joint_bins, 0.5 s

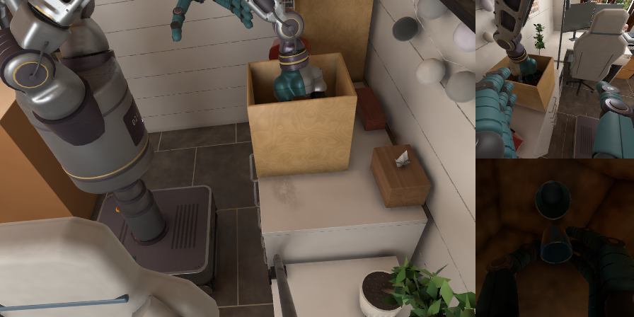R joints -33 62 -43 90 6 34 -11, 780 -188 120, 12 -23 -97, 96 27 5, 64, tips 0 -45 232, 37 38 234, 0 47 235, -37 39 234. L joints 8 12 -11 135 65 57 -59, 516 56 416, 24 -88 -41, -97 -24 -4, 202, tips 0 120 232, 37 -117 234, 0 -117 234, -37 -117 234. Torso joints 227. Camera 650 -1033 889, -9 70 -70, 99 -1 -13

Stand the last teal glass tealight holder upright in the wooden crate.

135 140 133 125 129 118 130 62 128 128 128 128 128 128 128 128 128 128 128 128 128 128 128 128 128 128 128 255 128 128 128 128 128 128 128 128 128 128 128 128 128
